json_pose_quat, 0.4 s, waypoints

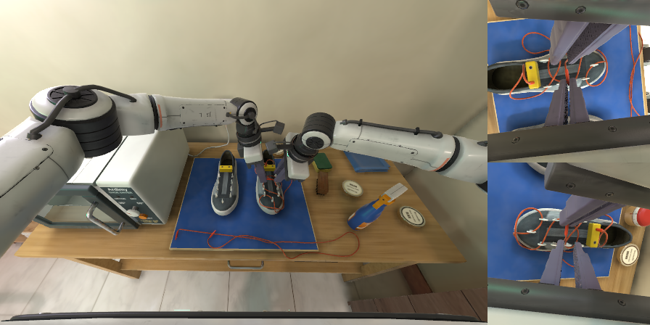R 505 -119 134, 26 14 -95, 96 -5 26, 18. L 503 -66 124, -9 -28 -96, -100 0 10, 5. Base. Head 0 49. Camera 148 1 609, 66 0 -75, 0 -100 0
{"right": {"position": [0.505, -0.119, 0.134], "rotation": [0.040, 0.708, 0.689, 0.146], "gripper": 0.018}, "left": {"position": [0.503, -0.066, 0.124], "rotation": [0.133, 0.706, -0.693, 0.064], "gripper": 0.005}, "base": [0.000, 0.000, 0.000], "head": [0.002, 0.850]}

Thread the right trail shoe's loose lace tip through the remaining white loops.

{"right": {"position": [0.513, -0.105, 0.133], "rotation": [0.079, 0.707, 0.699, 0.068], "gripper": 0.013}, "left": {"position": [0.517, -0.065, 0.127], "rotation": [0.216, 0.699, -0.678, 0.062], "gripper": 0.000}, "head": [0.000, 0.849]}
